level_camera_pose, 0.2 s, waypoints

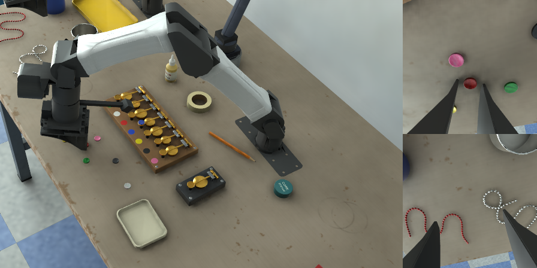R -342 842 1152, 1 100 0, 51 -1 -86, 75. L -178 944 779, -11 99 -1, 8 0 -100, 27. Camera 1676, 7 75 66, 100 -10 0
R415710538501600500551499414075 L455736445489599499508500400027

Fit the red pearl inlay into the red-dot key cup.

L455736445489599499508500400011
